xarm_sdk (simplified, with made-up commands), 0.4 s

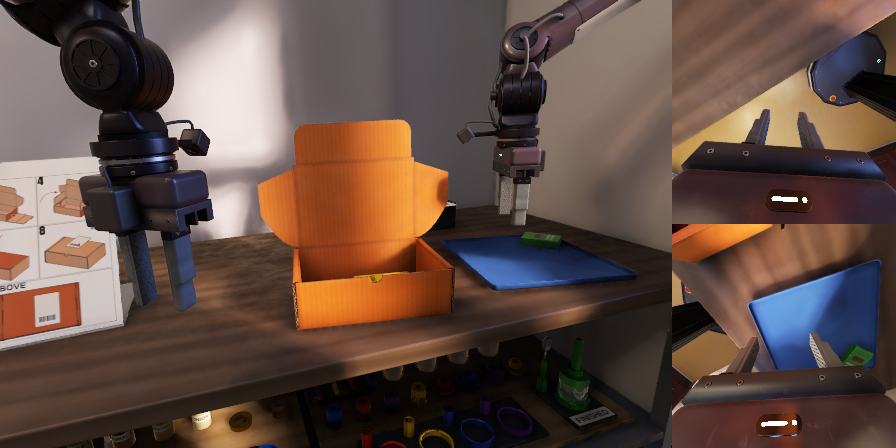R 364 -281 123, 0 0 -100, 78 -63 0, 73. L 337 309 141, 0 0 -100, -77 -64 0, 40. Base. Camera -44 323 293, 84 -48 -26, -50 -86 -5
right.set_servo_cartesian([363.9, -280.5, 123.0, -179.9, -0.1, 51.3])
right.set_gripper_position(567)
left.set_servo_cartesian([337.0, 309.1, 140.8, 179.9, -0.1, -50.3])
left.set_gripper_position(307)
base.move(0.0, 0.0, 0.0)

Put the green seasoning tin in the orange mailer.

right.set_servo_cartesian([387.8, -364.4, 113.3, -180.2, 0.2, 39.3])
left.set_servo_cartesian([336.9, 309.0, 140.9, 179.9, -0.1, -50.3])
base.move(0.0, 0.1, 0.0)
